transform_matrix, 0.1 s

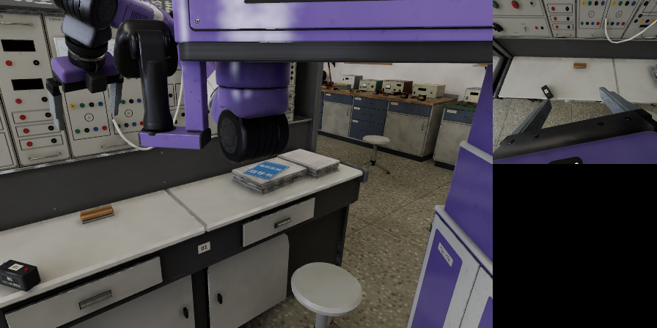R 682 18 448, 42 -37 -83, -52 -84 11, 110. Camera 222 626 582, 15 -93 -35, -99 -16 0
matrix: 0.743 -0.524 0.416 0.682 -0.388 -0.844 -0.370 0.018 0.545 0.114 -0.831 0.448; gripper: 0.110

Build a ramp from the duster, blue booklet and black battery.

matrix: 0.722 -0.586 0.367 0.689 -0.463 -0.804 -0.374 0.005 0.514 0.101 -0.852 0.436; gripper: 0.085
